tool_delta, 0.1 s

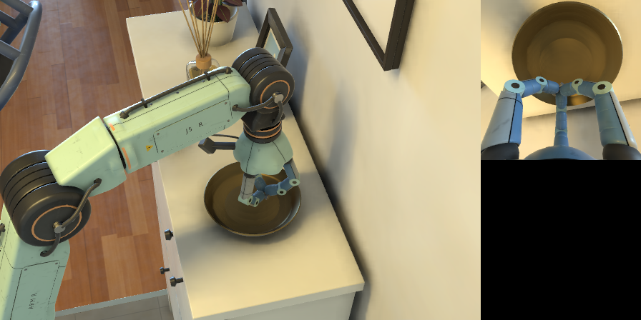R 49 917 756, 4 100 -3, 56 0 83, 3, tips 0 -12 132, 5 4 132, -8 5 131. Camera 964, 1 74 67, 100 -1 0

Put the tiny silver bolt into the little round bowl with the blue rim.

R537509479500501499497t500503498i498498498m502498499
